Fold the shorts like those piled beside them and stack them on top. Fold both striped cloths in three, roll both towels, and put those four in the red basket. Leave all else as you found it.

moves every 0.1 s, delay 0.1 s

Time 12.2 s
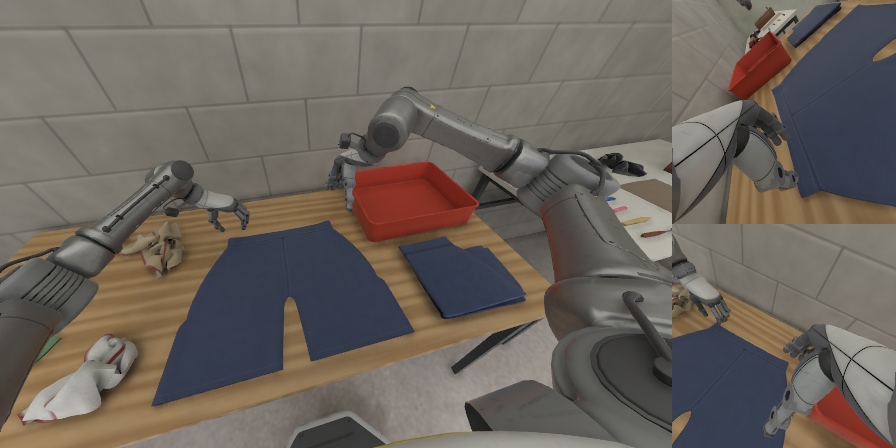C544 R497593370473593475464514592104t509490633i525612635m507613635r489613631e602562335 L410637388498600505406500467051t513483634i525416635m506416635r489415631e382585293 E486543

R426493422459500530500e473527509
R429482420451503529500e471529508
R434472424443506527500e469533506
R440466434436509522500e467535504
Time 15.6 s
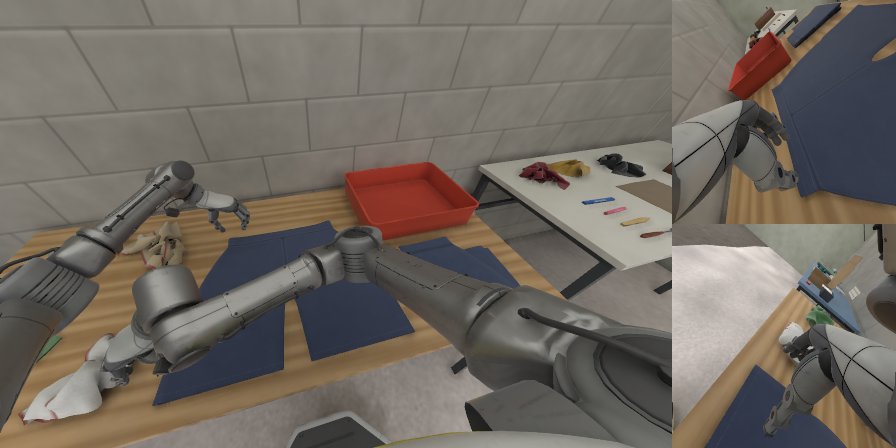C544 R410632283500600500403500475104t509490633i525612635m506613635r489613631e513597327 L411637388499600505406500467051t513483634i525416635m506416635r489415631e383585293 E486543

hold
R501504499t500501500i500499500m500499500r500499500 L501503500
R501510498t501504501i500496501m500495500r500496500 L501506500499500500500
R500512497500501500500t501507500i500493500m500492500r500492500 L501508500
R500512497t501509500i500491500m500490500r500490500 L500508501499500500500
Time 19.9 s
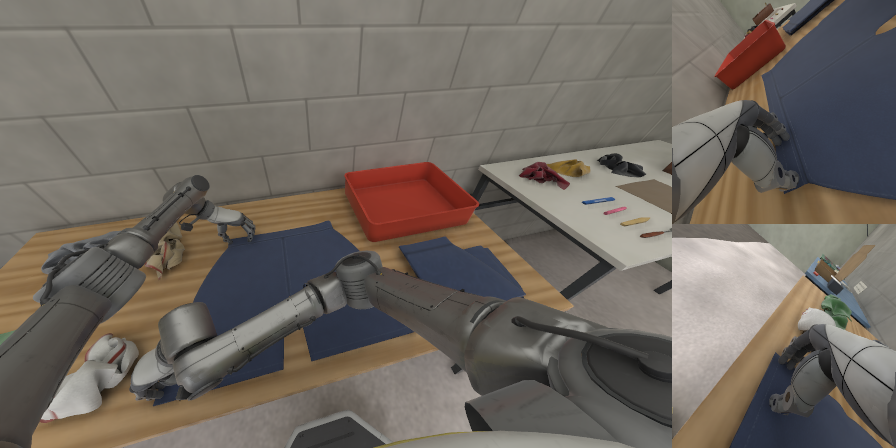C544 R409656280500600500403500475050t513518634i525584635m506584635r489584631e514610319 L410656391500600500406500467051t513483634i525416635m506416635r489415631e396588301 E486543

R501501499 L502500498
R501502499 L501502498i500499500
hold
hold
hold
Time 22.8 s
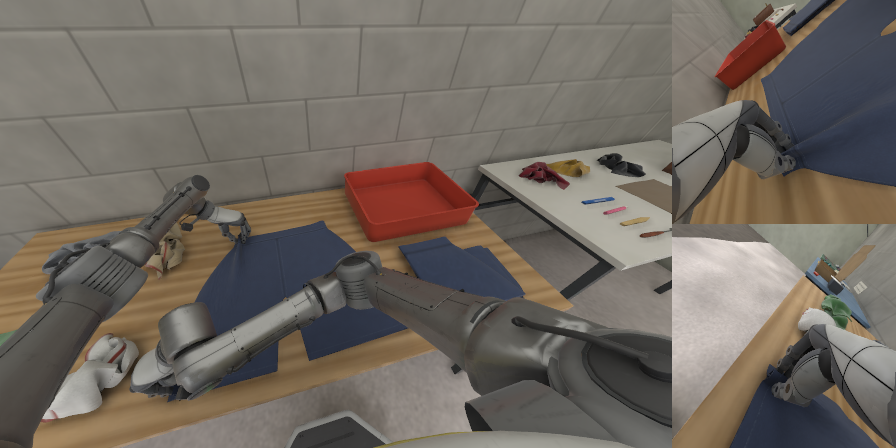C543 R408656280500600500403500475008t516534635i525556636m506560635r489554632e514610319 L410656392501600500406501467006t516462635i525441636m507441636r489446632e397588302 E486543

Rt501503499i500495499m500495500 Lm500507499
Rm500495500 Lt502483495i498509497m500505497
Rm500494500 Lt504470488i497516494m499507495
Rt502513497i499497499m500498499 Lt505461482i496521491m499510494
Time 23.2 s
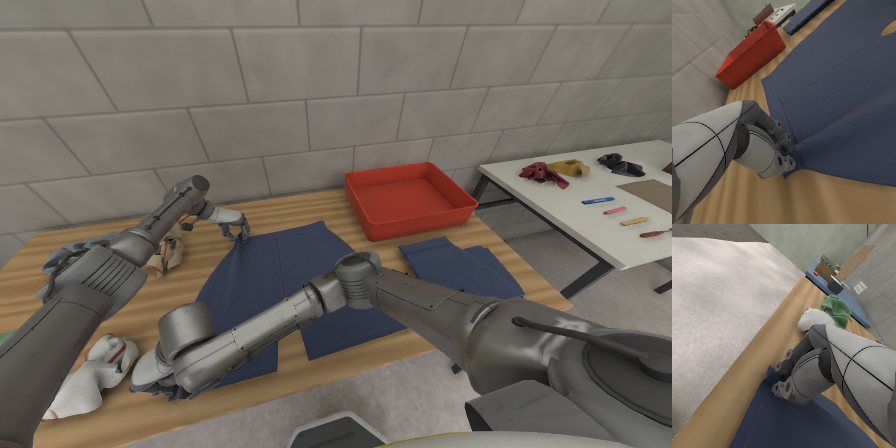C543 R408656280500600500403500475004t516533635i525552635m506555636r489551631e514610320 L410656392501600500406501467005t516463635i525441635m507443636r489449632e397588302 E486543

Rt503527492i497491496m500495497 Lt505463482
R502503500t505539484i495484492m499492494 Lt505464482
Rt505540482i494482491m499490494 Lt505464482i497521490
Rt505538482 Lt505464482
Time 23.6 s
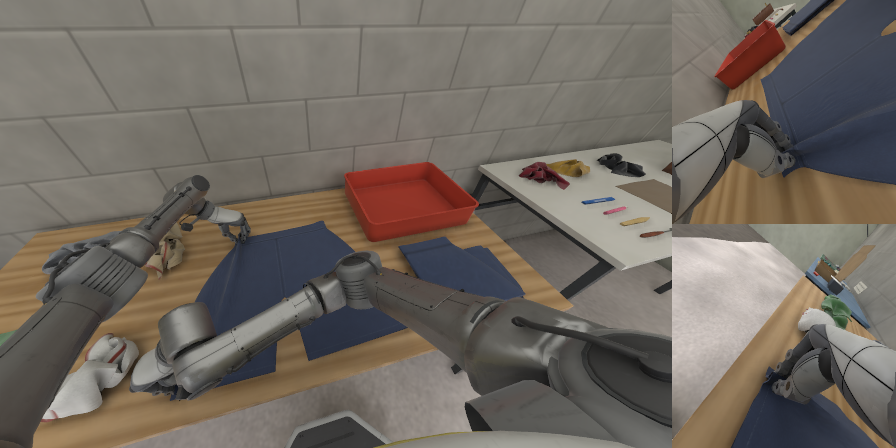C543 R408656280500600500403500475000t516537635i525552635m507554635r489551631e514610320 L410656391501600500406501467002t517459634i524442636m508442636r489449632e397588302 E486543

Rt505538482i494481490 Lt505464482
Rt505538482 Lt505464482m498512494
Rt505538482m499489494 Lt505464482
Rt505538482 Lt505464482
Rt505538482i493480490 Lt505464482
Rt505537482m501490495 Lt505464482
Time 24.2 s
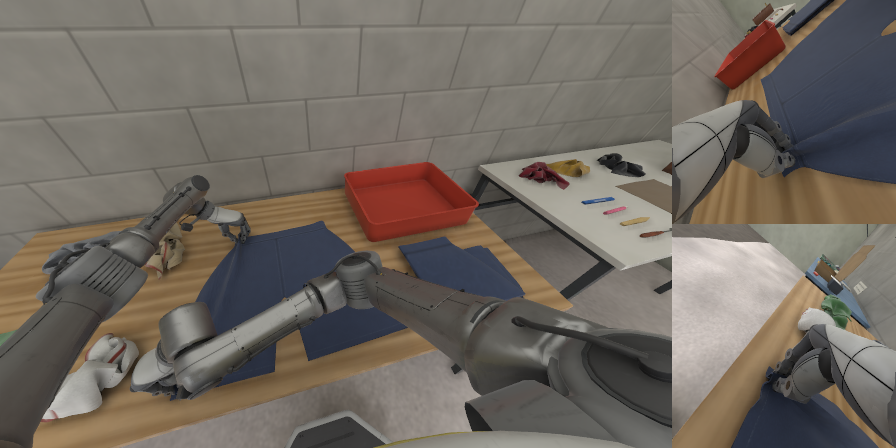C543 R408656280500600500403500475000t517539635i526552635m505553635r489551631e514610320 L410656391501600500406501467001t517459634i524442636m506442636r489449632e397588302 E486543

Rt505537482 Lt505464482
Rt505537482 Lt505464482
Rt505538482 Lt505464482
Rt505538482 Lt505464482
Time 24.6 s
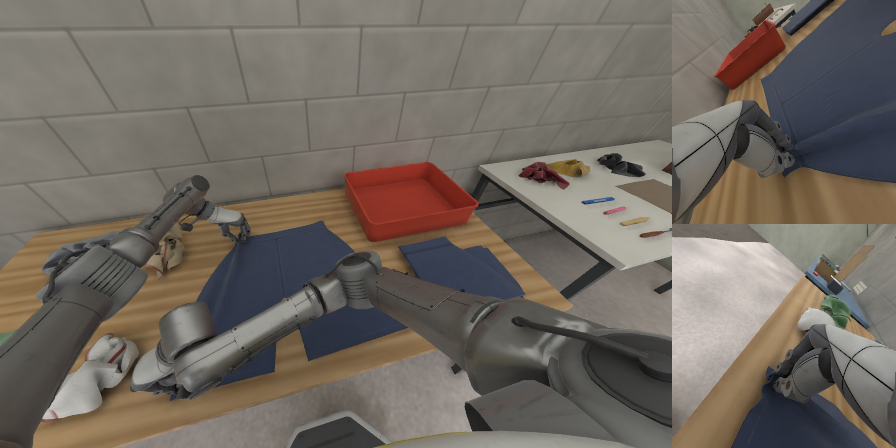C543 R408656280500600500403500475000t517539635i526552635m508553635r489551631e514610320 L410656391501600500406501467002t517459634i524442636m506442636r489449632e397588302 E486543

Rt505538482 Lt505464482
Rt505538482 Lt505464482
Rt505538482 Lt505464482
Rt505538482 Lt505464482
Rt505538482 Lt505464482
Rt505538482 Lt505464482
Rt505538482 Lt505464482
Rt505538482 Lt505464482
Rt505538482 Lt505464482
Rt505538482 Lt505464482
Rt505538482 Lt505464482
Rt505538482 Lt505464482
Rt505538482 Lt505464482
Rt505538482 Lt505464482
Rt505538482 Lt505464482
Rt505538482 Lt505464482
Rt505538482 Lt505464482
Rt505538482 Lt505464482
Rt505538482 Lt505464482
Rt505538482 Lt505464482
Rt505538482 Lt505464482
Rt505538482 Lt505464482
Rt505538482 Lt505464482
R501501499t505538482 L501500498t505464482
R502495499t505538482 L502495498t505464482
R503489499t505538482 L503489498t505464482
R504484500t505538482 L503485498t504464483
R505481500t505538482 L504483498t504464483
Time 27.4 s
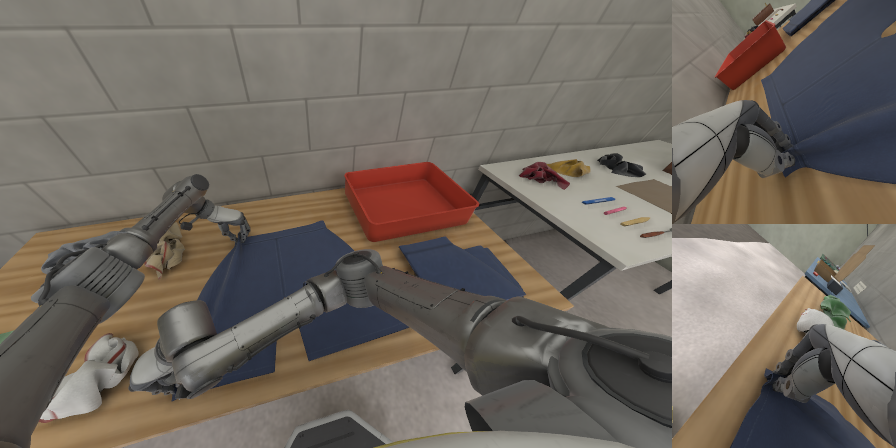C544 R409654280500600500403500475000t517539635i526552635m508553635r489551631e515609320 L410654391500600500406500467001t517459634i524442636m506442636r489449632e396588301 E486543

R509478502499500500500t505538482 L508483499501500500500t504465483e496494500
R514476503498500500500t505538482 L511483500502500501500t504465482e494495499
R516475504498500499500t505538482e510487515 L512484500502500501500t504465482e495496498
R516475504498500499500t505538482e510485515 L513484500502500501500t504465483
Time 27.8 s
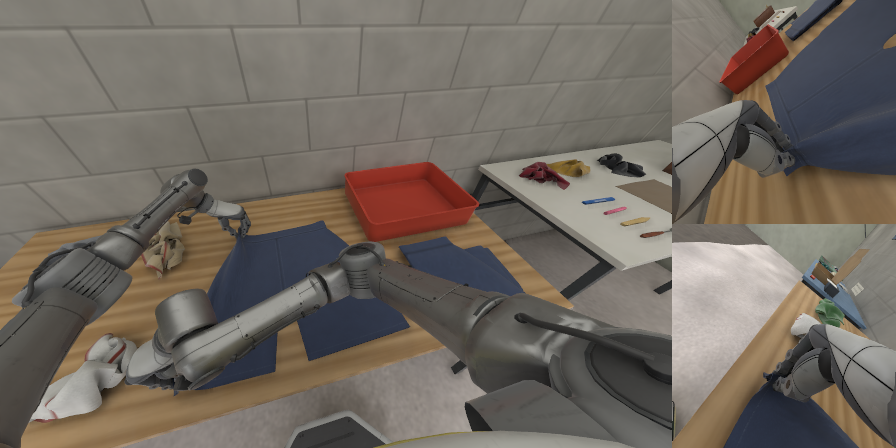C544 R412646281500600499403500475000t517539635i526553635m508553635r489551631e517606324 L413648391500600501406500467001t517459634i524441636m506442636r489449632e392586299 E486543

R516475504497500499500t505538482 L512484501503500501500t504465483
R516476504497500499500t505538482 L512484501t504465483
R516475504498500499500t505538482 L513484500502500500500t504465483
R515477504498500499500t505538482 L512485500502500500500t504465483
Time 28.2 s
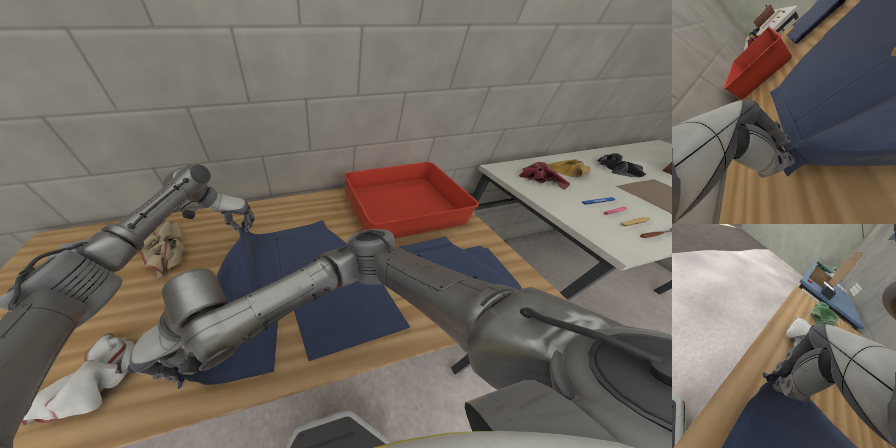C544 R419636283501600495403500476000t517540635i526553635m508554635r489551631e521601329 L417642392498600505406500467001t517459634i524441636m506442636r489449632e389586298 E486543

R510486502t505538482 L507490500t504465483
Rt505538482 Lt504465483
Rt505538482 Lt504465483
Rt505538482 Lt504465483
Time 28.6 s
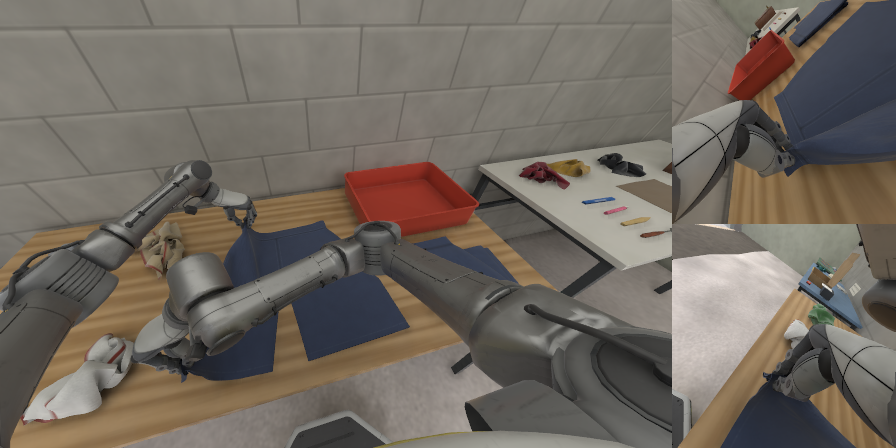C544 R422630284502600493403500476000t517540635i526553635m508554635r489551631e523598332 L420638393498600506406501467001t517459634i524441636m506442636r489449632e388585297 E486543

Rt505538482 Lt504465483
Rt505538482m497489495 Lt504465483
Rt505538482 L502499499t504465483
Rt505538482m498488494 Lt504465483
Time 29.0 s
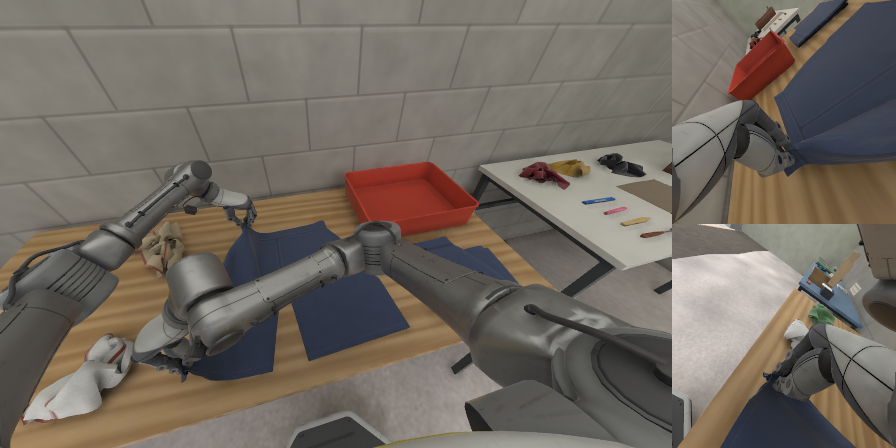C544 R422630284502600493403500476000t517540635i526553635m507554635r489551631e523598332 L420638393499600506406501467001t517459634i524441636m506442636r489449632e388585297 E486543

Rt505538482 Lt504465483
Rt505537482 Lt504465483
Rt505537482m503491495 Lt504465483
Rt505537482r500502501 Lt504465483
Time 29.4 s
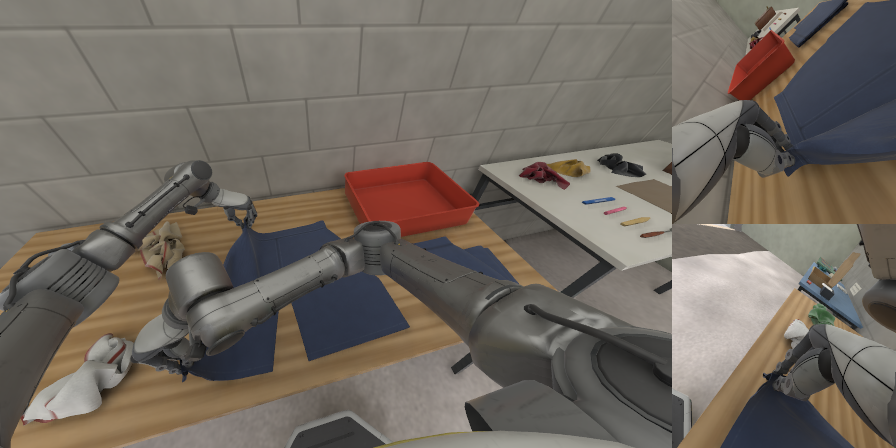C544 R422630284502600493403500476000t517540635i526553635m503551635r489549630e523598332 L420638393499600506406501467001t517459634i524441636m506442636r489449632e388585297 E486543

R508495501499500500500t505537482 L504497500501500501500t504465483
R519488505498500500500t505538481 L509493501502499501500t504465483
R527484507497500499500t505538482 L513490502503499501500t504465483
R529482507496500499500t505538482 L513489502503499501500t504465483
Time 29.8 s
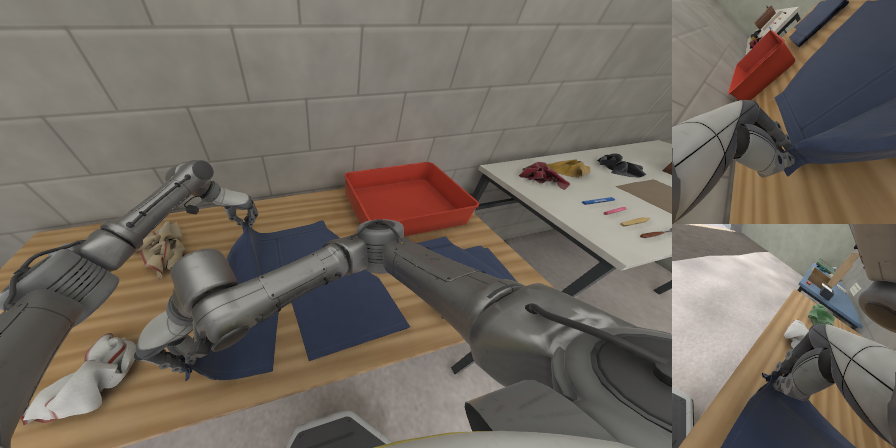C544 R426628285502600492403500476000t517540635i526553635m508552635r489551631e526597333 L421637393498600507406501466001t517459634i524441636m506442636r489449632e388585297 E486543

R528482507496500499500t505538482 L512490502502499501500t504465483
R528483508496500499500t505538482m498489494 L512490502502498501500t504465483
R528484507496500498500t505538482 L513490502502498501500t504465483
R528483507496500498500t505538482 L513490502503499501500t504465483
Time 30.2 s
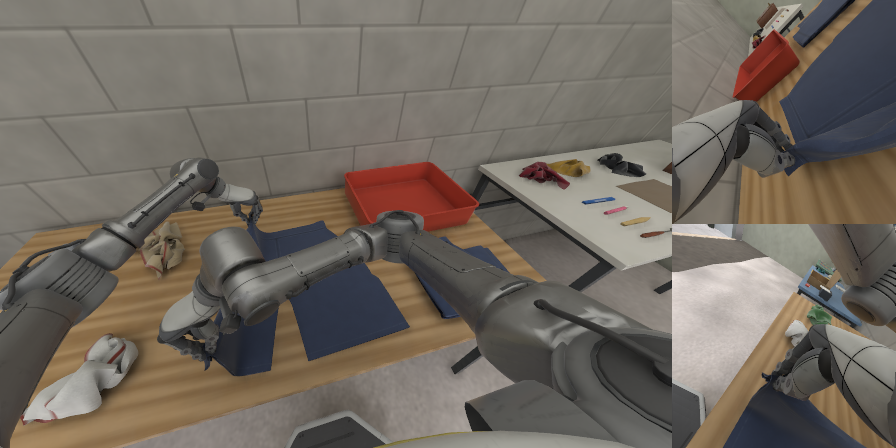C544 R437621288503599487403499476000t517541635i526553635m508552636r489551631e537594338 L426633395496599511407500464001t517459634i524441636m506442636r489449632e388585297 E486543

R529486507496500499500t505538482 L514491502503499501500t504465483
R531490509496500501500t505538482 L516494503502498501500t504465483
R533494510496500502500t505538482 L519496504502498501500t504465483
R534495510496500501500t505538481 L520497504503498501500t504465483
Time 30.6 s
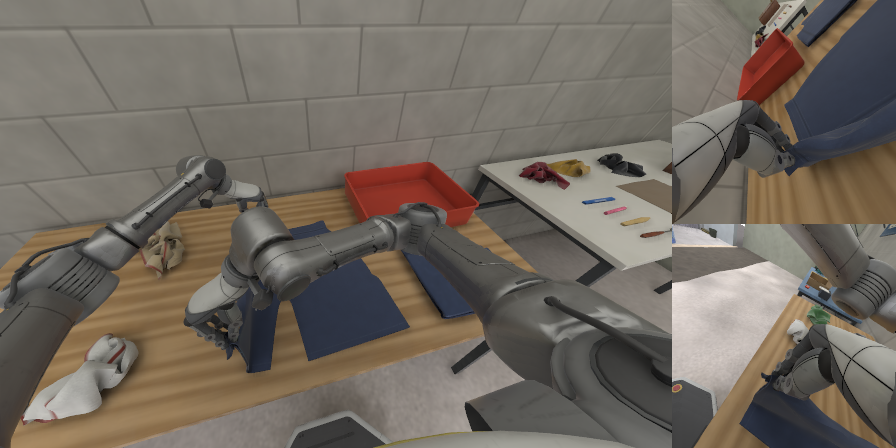C544 R448615291503598481403498476000t517541635i526553636m508552636r489551631e549591341 L431630396495599514407500462001t517459634i524441636m506442636r489449632e389585298 E486543

R533495509496501501500t505538481 L519498504503499501500t504465483
R532495509496501501500t505538481 L518498503503499501500t504465483
R532496509495500502500t505538481 L518497504503498501500t504465483
R532495509495500502500t505538481 L518497503502498501500t504465483
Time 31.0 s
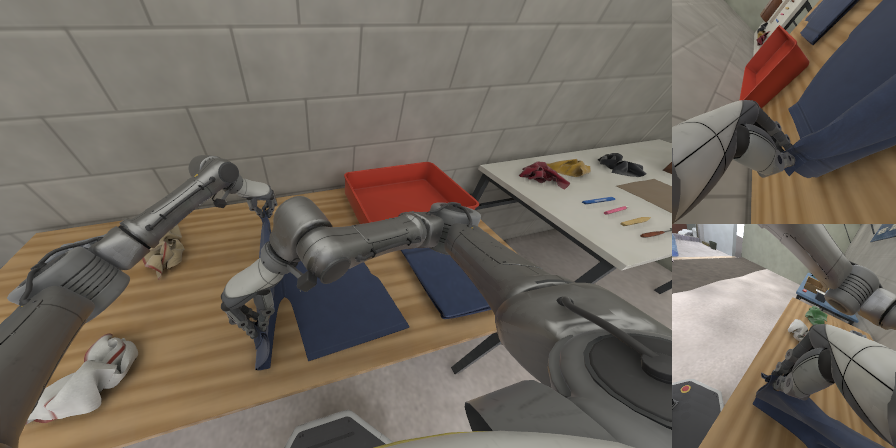C544 R462614295500597476403495477000t517541635i526553636m508552636r489551631e566591340 L438630398493598517408500461001t517459634i524441636m506442636r489449632e391586299 E486543

R532499509496501502500t505538481 L518499503502498501500t504465483
R530503508498501503500t505538481 L516502503502499501500t504465483
R529507507499501503500t505538481 L514505503502499501500t504465483
R528508507499501504500t505538481 L514505502502499501500t504465483
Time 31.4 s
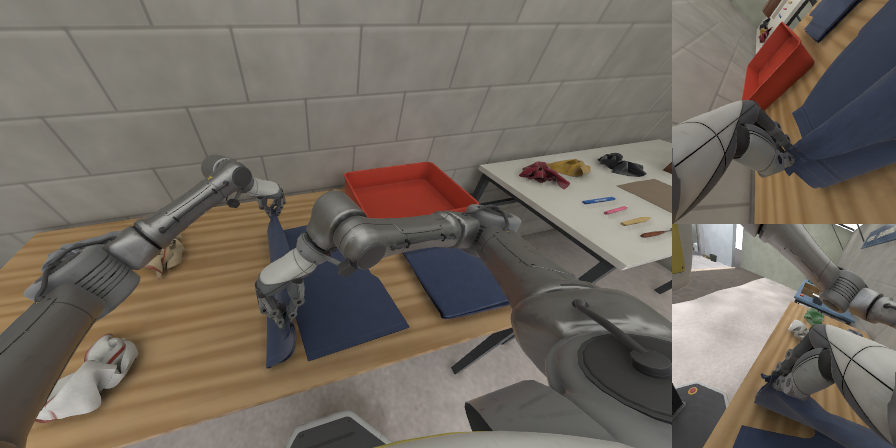C544 R474613299496596471403489478000t517541635i526553636m508552636r489551631e584590336 L445630400491598519409500458001t517459634i524441636m506442636r489449632e395587301 E486543

R527508507498501504500t505538482e531534468 L514505502503499501500t504465483
R527508506498501504500t505538482e511578446 L514505503t504465483
R528509506499501504500t505538481e494594433 L514505503502499500500t504465483
R530510507499502504500t505538481e495570439 L514505502502499501500t504465483
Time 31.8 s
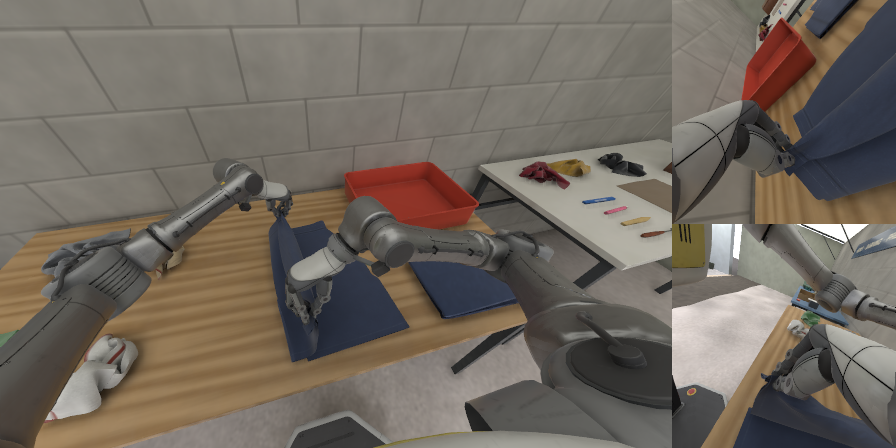C544 R485617303489594469404482480000t517541635i526553636m508552636r489551631e596605322 L451633402490597522410500457001t517459634i524441636m506442636r489449632e398589302 E486543

R529509507499502503500t505538481e509535457 L513505502502499501500t504465483
R528508507499501503500t505538482e521511471 L514505503502499501500t504465483
R528511508500501504500t505538482e526502474 L513506503502499501500t504465483
R528516507500501505500t505538481e527502470 L513508502503499501500t504465483
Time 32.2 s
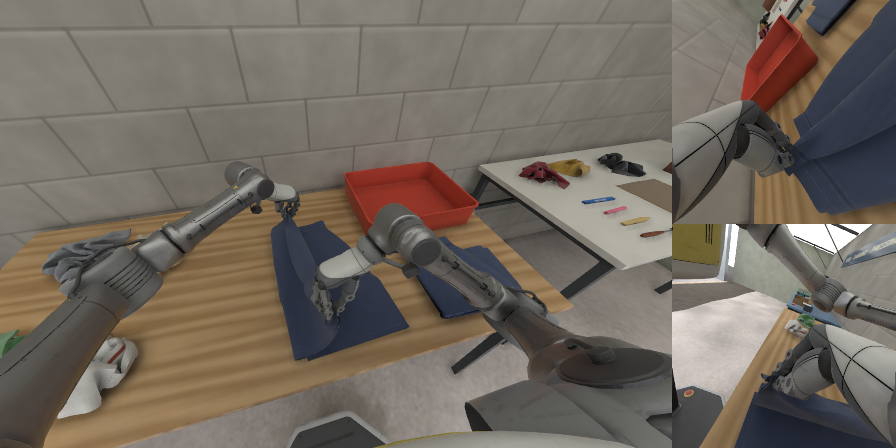C544 R497620306482593468404476483000t517541635i526553636m508552636r489551631e600624302 L457635404488596524410500456001t517459634i524441636m506442636r489449632e402591304 E486543

R527519506501501505500t505538481 L513509502503499501500t504465483
R526519506501502506500t505538481 L513509502503498501500t504465483
R526519506501502506500t505538481 L513510502t504465483
R527519506501501506500t505538481 L512510502502499501500t504465483
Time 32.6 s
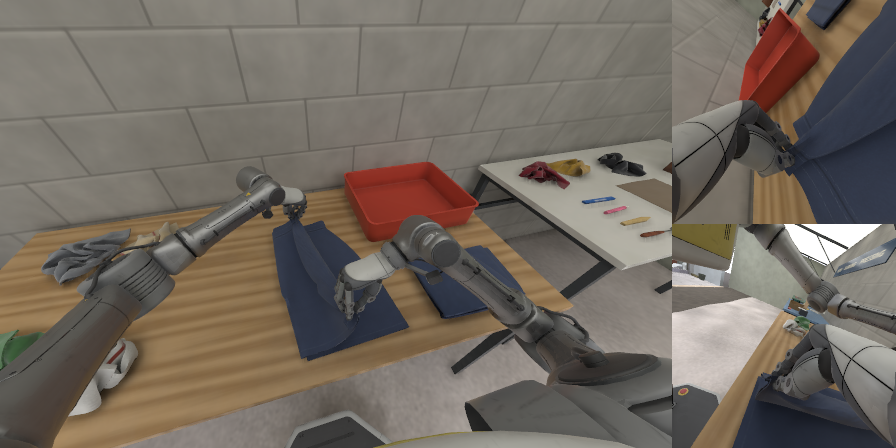C544 R508628310474592469406468485000t517541635i526553635m508552636r489552631e611625288 L462639405486595527411500454001t517459634i524441636m506442636r489449632e406593304 E486543

R527519506501501505500t505538481 L512510502503499501500t504465483
R526519506500502505500t505538481e511501473 L512510502503499501500t504465483e512503503
R519514504500501504500t505538481 L509507501502499501500t504465483
Rt505538481 Lt504465483
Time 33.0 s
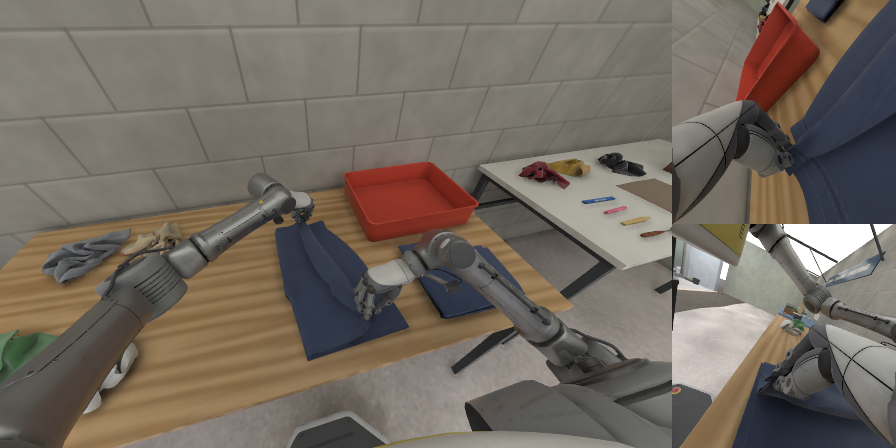C544 R519636313465589471409460486000t517540635i526553635m508552636r489552631e618624275 L467644407485594529412500453001t517459634i524441636m506442636r489449632e411596305 E486543

R501501499t505538481 Lt504465483
Rt505538481 Lt504465483
Rt505538481 Lt504465483
Rt505538481 Lt504465483
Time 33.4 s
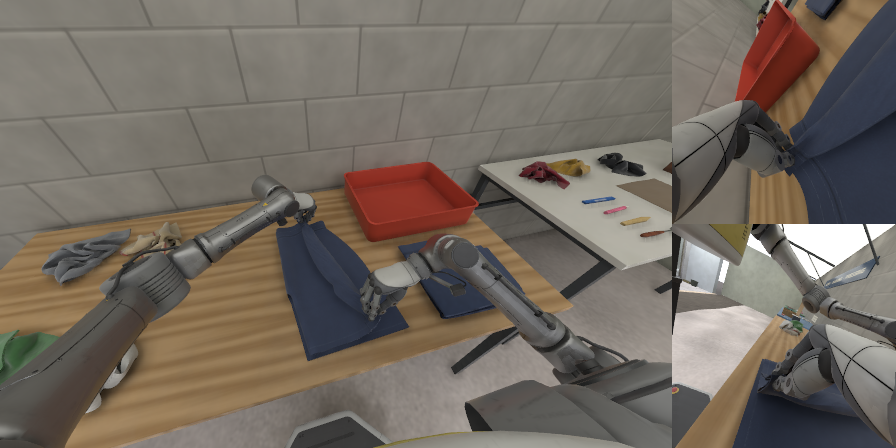C544 R521638313464588471410459486000t517540635i526553635m508552636r489552631e619625273 L469645407484594530412500452001t517459634i524441636m506442636r489449632e412596305 E486543

Rt505538481 Lt504465483
Rt505538481 Lt504465483
Rt505538481 Lt504465483
Rt505538481 Lt504465483
Rt505538481 Lt504465483
Rt505538481 Lt504465483
Rt505538481 Lt504465483
R500499499t505538481 Lt504465483
R504504500502501501500t505538481 L502502500499499501500t504465483
R509511501503501503500t505538481 L505505501498499502500t504465483
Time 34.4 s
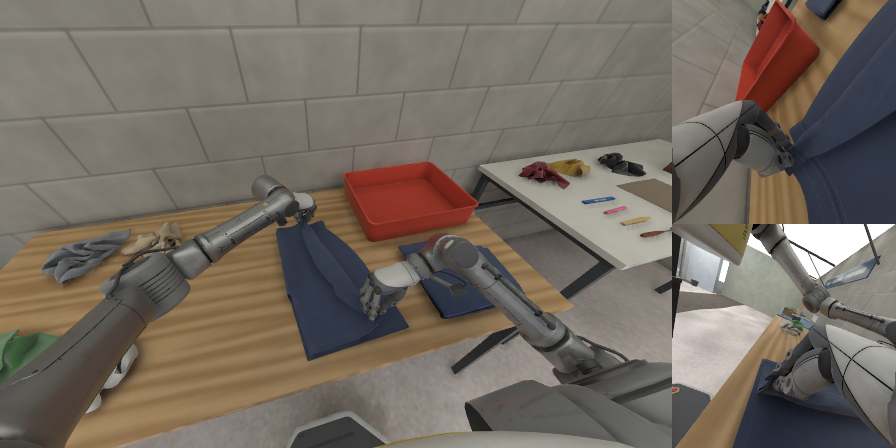C544 R521638313464589471410459486000t517540635i526553635m508552636r489552631e619625273 L468645407484594530412500452001t517459634i524441636m506442636r489449632e412596305 E486543

R513515501504500504500t505538481 L507507502497499503500t504465483
R514515501504500503500t505538481 L507507501497499503500t504465483
R513515501504501503500t505538481 L506507501497499503500t504465483
R512515501504501503500t505538481 L506508501498499502500t504465483
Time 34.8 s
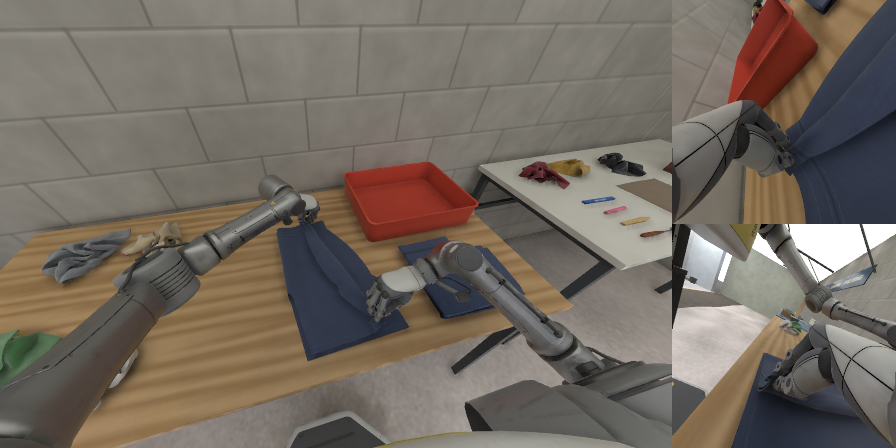C544 R526643315460588475412455484000t517540635i526553635m508552636r489552631e620625267 L471648408480595526413495451001t517459634i524441636m506442636r489449632e417595307 E486543

R511514501504500502500t505538481 L506507501499499501500t504465483
R509514500503500501500t505538481 L505506501t504465483
R507513499503500500500t505538481 L503504501t504465483
R507512499502500500500t505538481 L502504500t504465483
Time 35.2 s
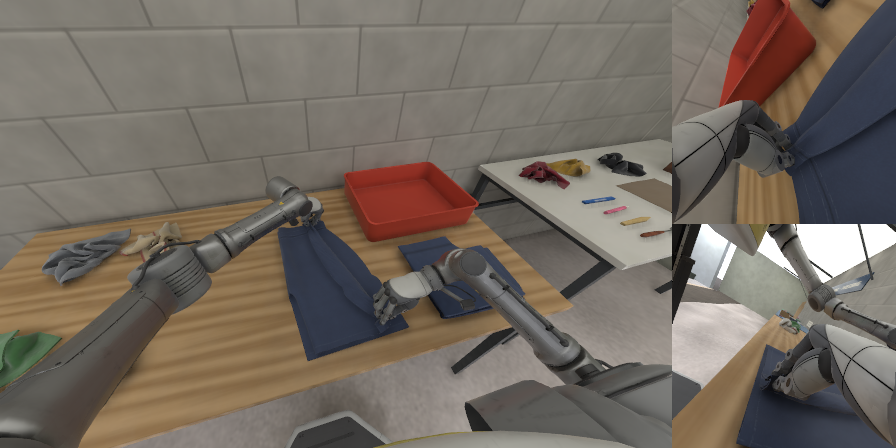C544 R530649316456588480414453482000t517540635i526553635m508552636r489552631e621626262 L473651409478595523414492450001t517459634i524441636m506442636r489449632e422594309 E486543

R505508499t505538481 L502503499t504465483
Rt505538481 L501501499t504465483
Rt505538481 Lt504465483
Rt505538481 Lt504465483
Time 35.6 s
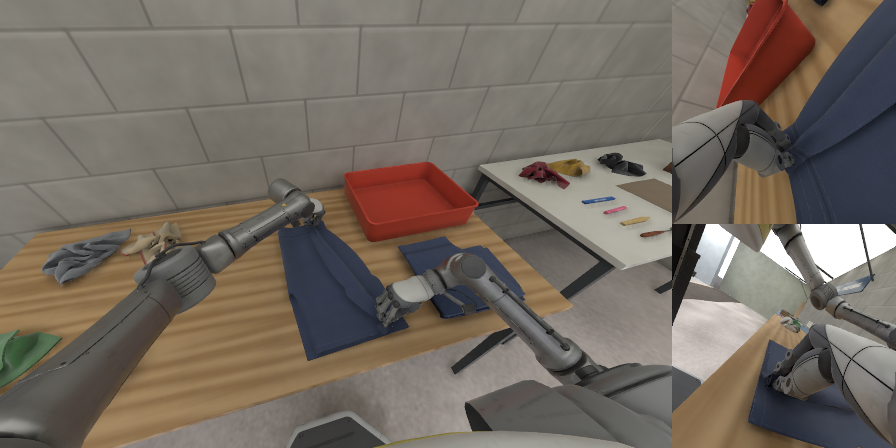C543 R532653316456588482414453482000t517540635i526553635m508553636r489552632e621626260 L474653409478595524414493450001t517459634i524441636m506442636r489449632e424595309 E486543

Rt505538481 Lt504465483
Rt505538482 L499499499499500500500t504465483
R500499498t503528487i496488494m498496496r500506501 Lt502475489i499514494m500505497r499493501
Rt499500497i500510500m500515500r500522502 L499498499t498501498i501492499m500487499r499481502
R500498498t496478499i499530500m500527500r500532501 L499497498t496525500i500479500m500477500r500466500
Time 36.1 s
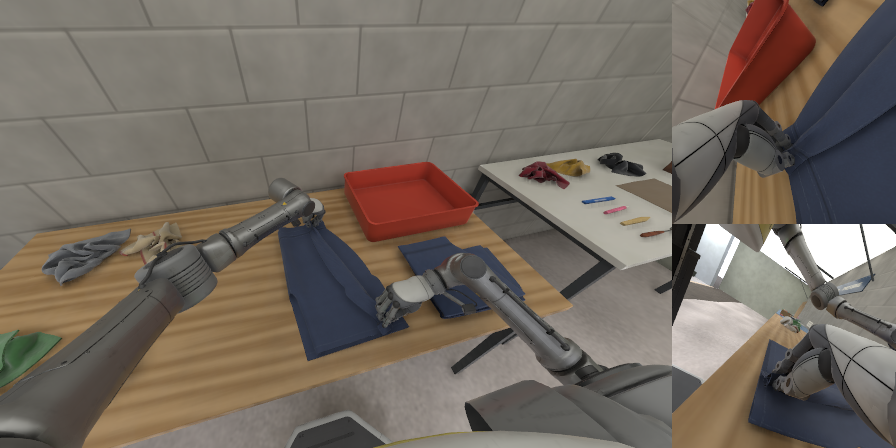C544 R532653316456588482414453482000t517541635i527555636m507555635r489556632e621626260 L475653409478595522414492450002t517458634i525440636m507440636r488445632e424594309 E486543

R499497499t495470500i499529500m499530500r500525499 L499496498t495531501i500474500m500474500r501472500
R499497499501500500500t495472500i499521499r500511498 Lt495528500i499477500m500481500r501485498
Rt498488499i499511499m499511499r500508498 L499498499t498511499i500489499r500493499
R500498499t499495500i499505500m500504500 L499497499t500502499
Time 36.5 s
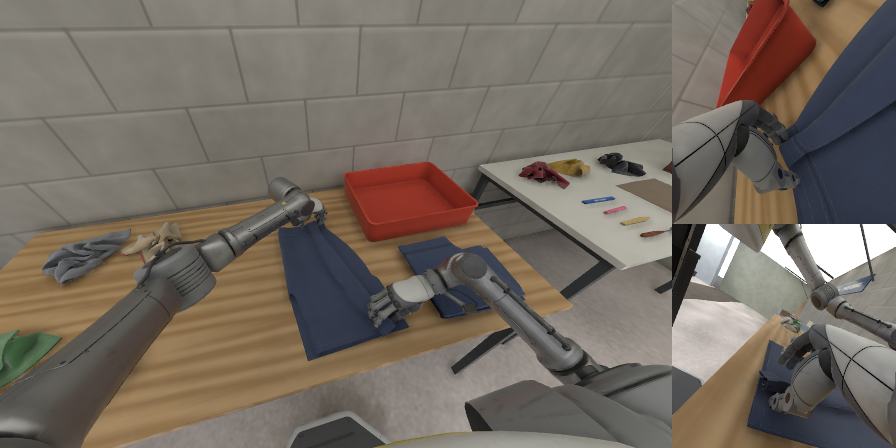C543 R532652316456588482414453481053t513516634i526584635m506586635r489584632e621626260 L474652409478595523414492450059t512487634i525413636m507413636r489415632e424594309 E486543

hold
R499497499r500501500 L500497498t500499500
Rt500497500 Lm500501500
R499498499
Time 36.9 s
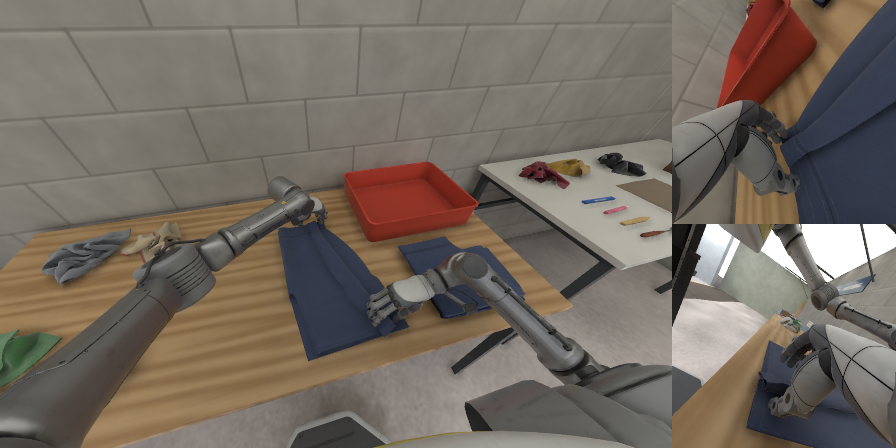C544 R532652316456588482414453481059t512513634i525589636m507589635r489589631e621626260 L474651409478595523414492450060t512487634i525411635m506411635r489411632e424594309 E486543

R500498499t500499500 L499497499
R500497499t500501500
R499497499 L500497499
L500498498
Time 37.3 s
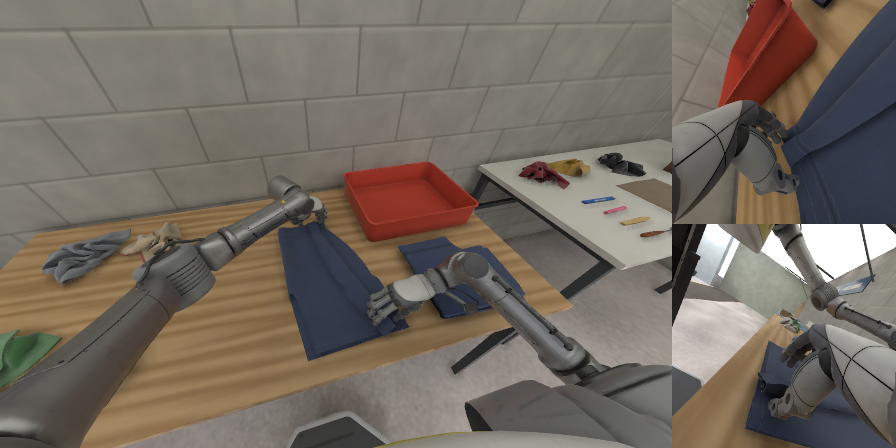C544 R532651316456588482414453481060t512512634i525588636m507589635r489589631e622625260 L474651409478595523414492450060t512487634i525411635m506412635r489411632e423594309 E486543

R499498499 L500497498
L499497498
R500497499
L499497499
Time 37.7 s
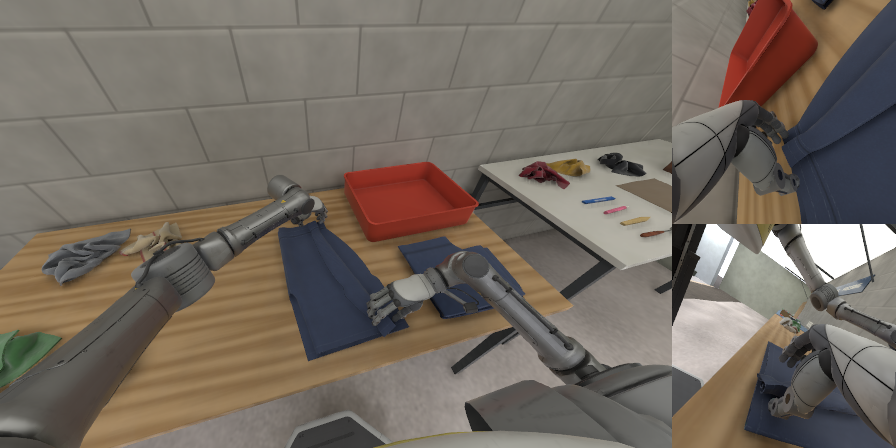C544 R532651316456588482414453481059t512513634i525588636m507589635r489589631e622625260 L474650409478595523414492450060t512487634i525411635m506412635r489411632e423594309 E486543

R499497499
hold
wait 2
L500498498
hold
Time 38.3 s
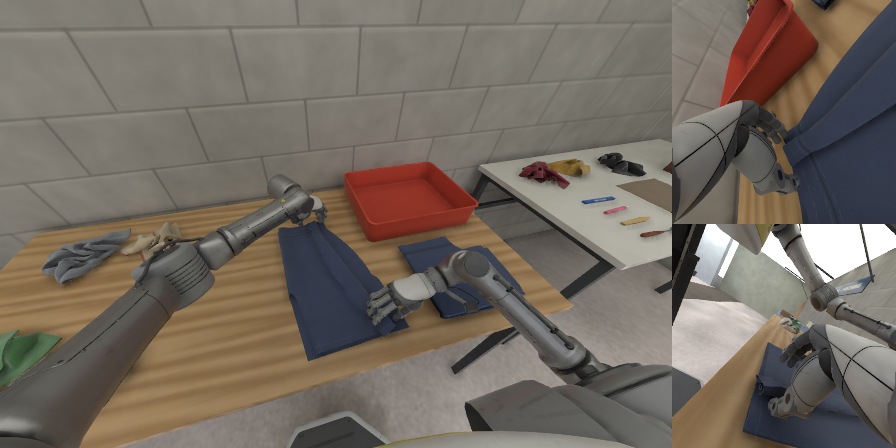C544 R532650316456588482414453481059t512513634i525588636m507589635r489589631e622625260 L474650409478595523414492450060t512487634i525411635m506412635r489411632e423593309 E486543

R498500498
hold
hold
hold
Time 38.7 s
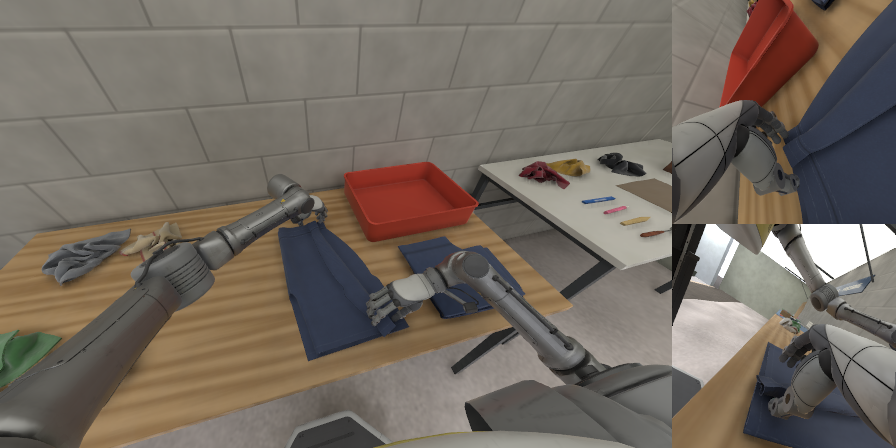C544 R532650316456588482414453481059t512513634i525588636m507589635r489589631e622625260 L474650409478595523414492450060t512487634i525411635m506412635r489411632e423593309 E486543

R497490501 L498493496t500497500i500503500m500503500r500503500
R494482503 L497487493t501493500i500506500m500506500r500506500
R492478504 L497484492t501491500i500509500m500509500r500509500
R491479504500500499500 L497485492t502489501i500511501m500511500r500511500
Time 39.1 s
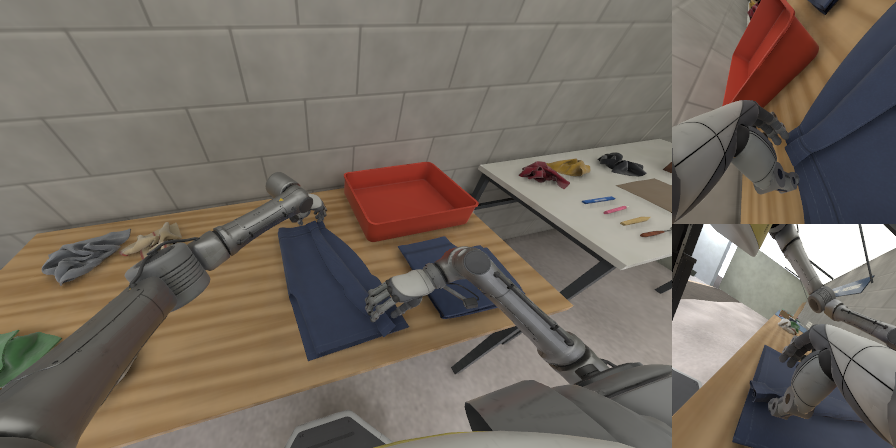C544 R530646317456588482414453481059t512513634i525588636m507589635r489589631e622625262 L474647408478595523414492450051t513483634i525416635m506416635r489416632e421593309 E486543

R489486508502499494500 L500490489501501497500t502490500i500511500m500511500r500511500
R486495512505497488500 L502496485502501494500t501491500i500510500m500505500r500506500
R483499515507496485500e489497540 L503500483502502492500t501497500i500505500m500505500r500505500
R483499515507496485500 L503500483502502491500t500498500i500503500
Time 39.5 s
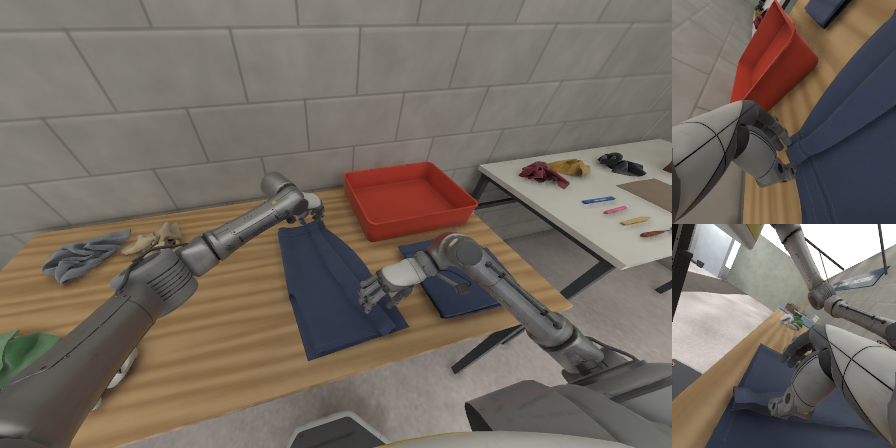C543 R526642321467593485410464477059t512513634i525588636m507589635r489589631e621623272 L475643403483595525413498451027t515471634i525429635m506427635r489427632e415595307 E486543

R483499515507496485500 L503500483502502491500t500501500i500501500m500501500
R484499514508496485500 L503500483502502491500t500494499i500505499m500502499
R484500514508497485500 L503501483502502492500t500499500i500501500m500501500
R484500514507497485500 L504500484502502492500t500499500i500501500
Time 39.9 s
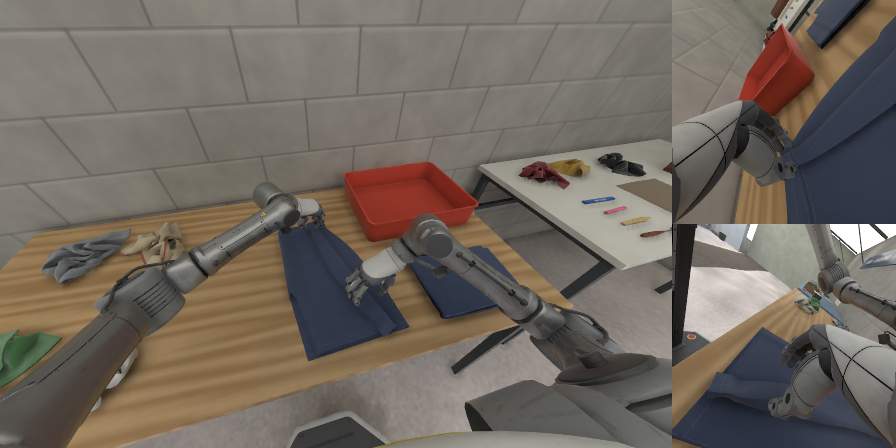C544 R520642328489599494406487469059t512513634i525588636m507589635r489589631e615621288 L477644397496596528412510454022t515469634i525432635m506430635r489429632e409602301 E486543

R483500514507496485500 L504501484502502491500t500494498i499503499m500502499
R483500515507496485500 L504501483502502491500t500499500i500499500m500501500
R483500515507496485500 L503501483502502492500
R484500514507496485500 L503500484503502492500m500499501
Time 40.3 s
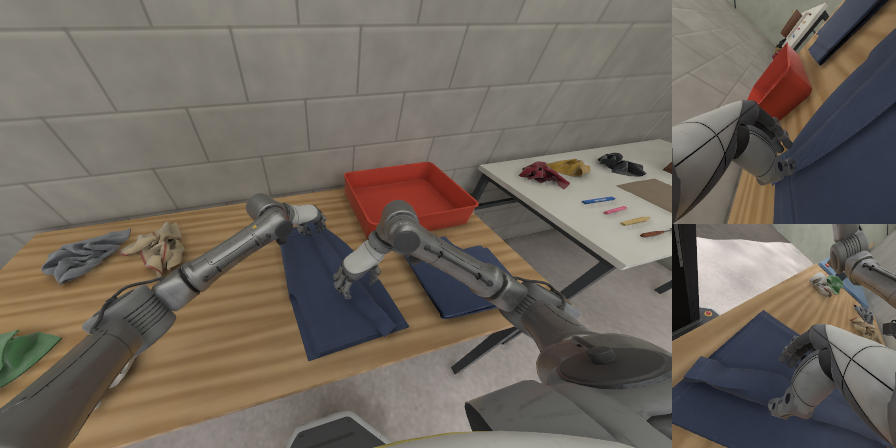C544 R515643335511599503407511464059t512513634i525588636m507589635r489589631e605618304 L479644391508595531413522457018t516466633i524433635m506431635r489429632e404608294 E486543

R484500514508496485500 L503501484503502491500
R485501513507497486500 L503501484502502492500i500499500
R490505508505498491500 L502505489501501495500
R496510502 L501511495
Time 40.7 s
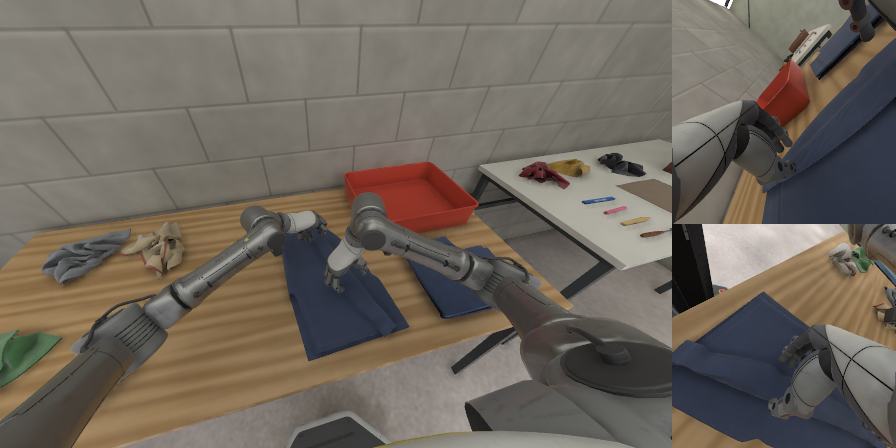C544 R510644341530594513414533462059t512513634i525588636m507589635r489589631e593614317 L481645385519592534415533460021t516468634i525431635m506431636r489429632e401613288 E486543

R500512498e498508494 L501513499
R501512498 L501513499
R500513499 L499513499
R499512499 L499513499
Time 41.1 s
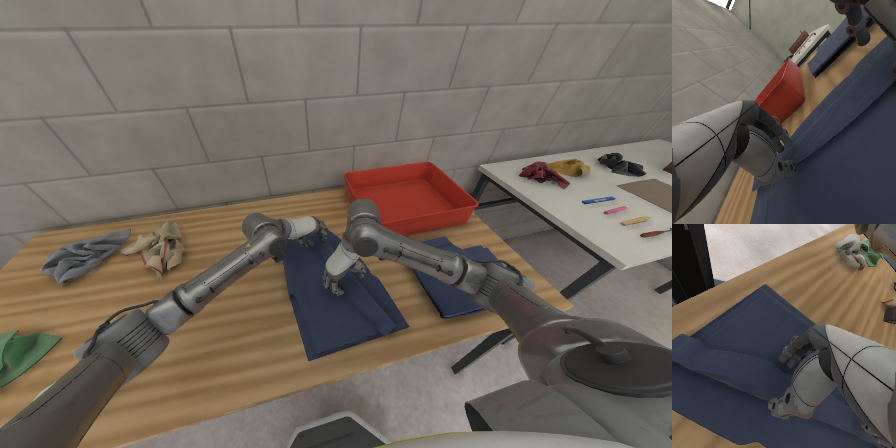C544 R509649342531594514414534462059t512513634i525588636m507589635r489589631e591616316 L481651385520592534415533460021t516468634i525430635m506431636r489429632e401616286 E486543

R499507499
R500502499 L500502499
hold
L500499498
R501499499 L501499499500500499500t500503500i500498500m500498500r500498500
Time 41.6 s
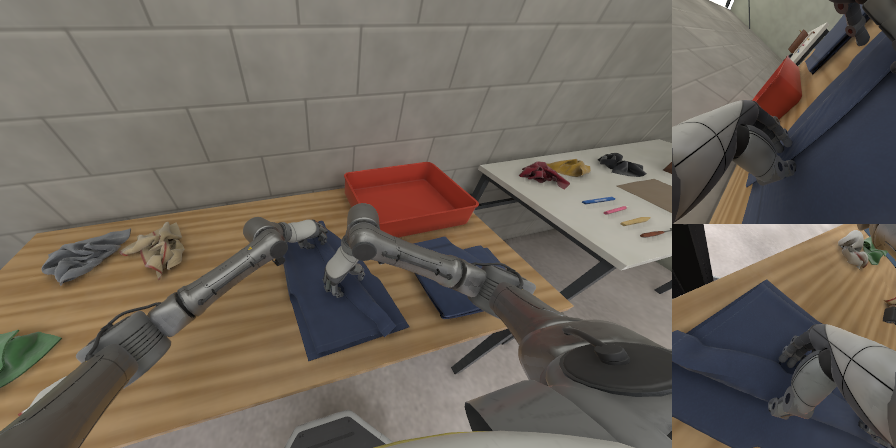C544 R509652342531594514414534462059t512513634i525588636m507589635r489589631e591617315 L481654385520592534415533460021t516468634i525430635m506431636r489429632e402617285 E486543

R505499501 L504498500501501497500t499506500i500494500m500494500r500495500
R510499503 L508497502503501496500t499509500i500491500m500491500r500492500
R513499504 L510496503503501495500t499507500r500493500
R513499504 L511497503503501494500
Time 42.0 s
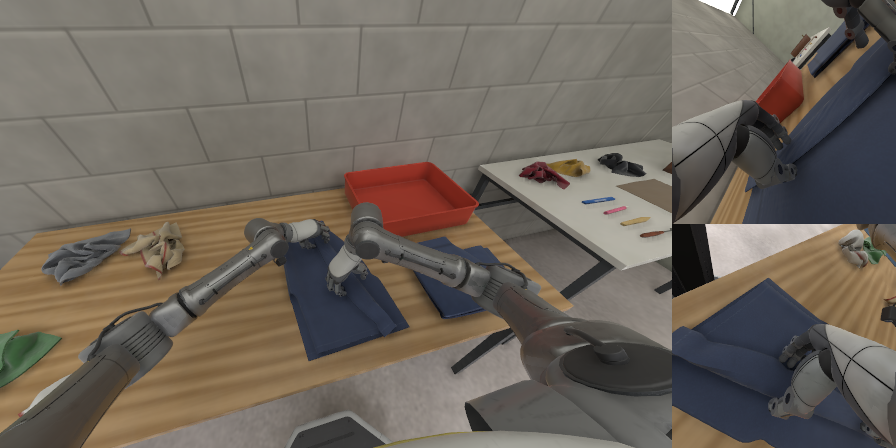C544 R512652343531594514414534462059t512513634i525588636m507589635r489589631e593616315 L484653385524590536416538462035t514475634i525423635m506423636r489423632e403617285 E486543

R513499505 L510497503503501494500
R513499505 L509497502503501495500t500501500
R513499505 L509496502502501497500
R513498504 L509497502
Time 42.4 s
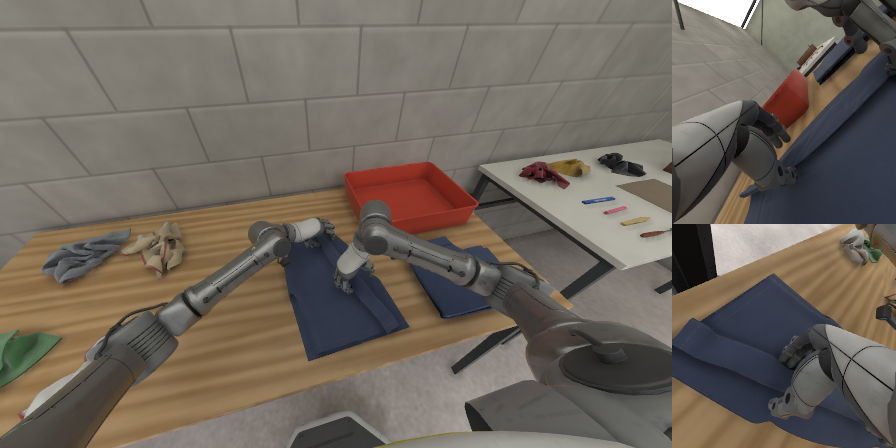C544 R518652345531594514414534462059t512513634i525588636m507589635r489589631e598614314 L488652387531587539418545464040t514477634i525421635m506421636r489420632e405618286 E486543

R512498504 L508497503
R512498505 L507498503
R512498505 L507497502
R512498505 L508497502
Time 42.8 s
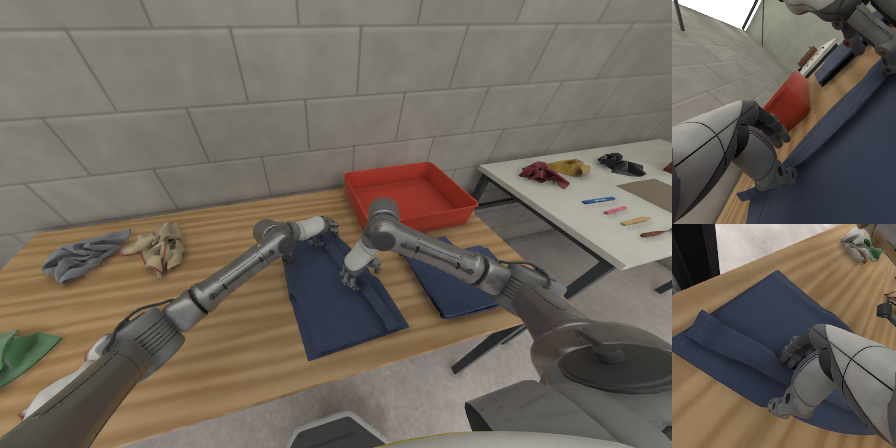C544 R523651347531594514414534462059t512513634i525588636m507589635r489589631e601613313 L492651389532587539418546465040t514478634i525421635m506421636r489420632e407617288 E486543

R512497504 L508497502
R512497504e505498498 L507498502
hold
R502500500 L501498499
